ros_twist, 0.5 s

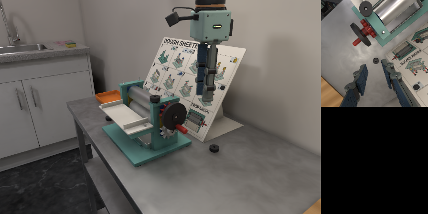R 559 -2 987, 0 0 -100, 39 92 0, 36. Base. Camera 186 -389 1171, 49 78 -40, 84 -54 -2

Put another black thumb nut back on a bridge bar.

twist: {linear: {x: 0.048, y: -0.027, z: -0.115}, angular: {x: -0.02, y: 0.00, z: 1.92}}
gripper: {position: 0.036}
cmd_vel: {linear: {x: 0.000, y: 0.000}, angular: {z: 0.000}}
